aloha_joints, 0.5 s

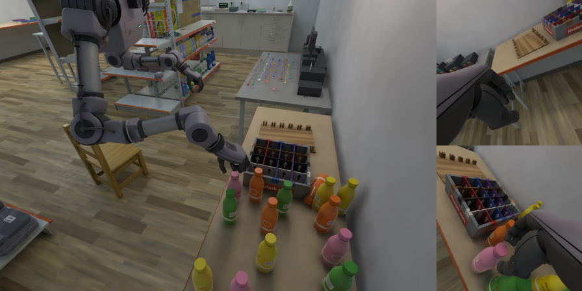R joints -7 34 107 35 -60 0, 455 -411 972, 0 0 -100, 99 17 0, 39, tips 15 19 125, 23 74 125, 5 74 125, -11 40 66, -27 38 60. L joints -42 12 135 10 -52 8, 267 276 965, 5 -11 -99, -100 3 -5, 20, tips 15 -29 124, 22 -64 125, 5 -65 125, -11 -41 66, -27 -38 60. Torso joints 618. Base. Camera 417 -938 1496, -1 78 -62, 100 0 -2
[-0.730, 0.208, 2.357, 0.170, -0.912, 0.142, 0.21, 0.015, -0.029, 0.124, 0.022, -0.064, 0.125, 0.005, -0.065, 0.125, -0.011, -0.041, 0.066, -0.027, -0.038, 0.060, -0.120, 0.598, 1.864, 0.606, -1.048, -0.007, 0.41, 0.015, 0.019, 0.125, 0.023, 0.074, 0.125, 0.005, 0.074, 0.125, -0.011, 0.040, 0.066, -0.027, 0.038, 0.060, 0.618, 0.000, 0.000, 0.000]

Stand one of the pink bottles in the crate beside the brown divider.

[-0.731, 0.208, 2.357, 0.170, -0.910, 0.142, 0.22, 0.015, -0.029, 0.124, 0.022, -0.065, 0.125, 0.005, -0.065, 0.125, -0.011, -0.041, 0.066, -0.027, -0.038, 0.060, -0.081, 0.551, 1.814, 0.606, -1.053, -0.080, 0.40, 0.015, 0.021, 0.125, 0.023, 0.073, 0.125, 0.005, 0.074, 0.125, -0.011, 0.040, 0.066, -0.027, 0.038, 0.060, 0.618, 0.000, 0.000, 0.000]
